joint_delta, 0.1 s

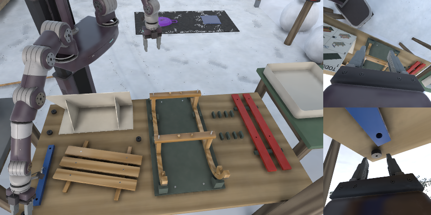R joints 76 97 15 27 -17 8 20, 204 -789 35, 9 -53 -84, 98 17 0, 52. L joints -9 9 25 115 0 31 -36, 373 136 350, 1 0 -100, 72 69 1, 64. Torso joints 852. Base. Camera 813 -803 994, -24 63 -74, 92 40 3

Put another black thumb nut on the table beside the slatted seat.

R498556454478518512485500 B500500500
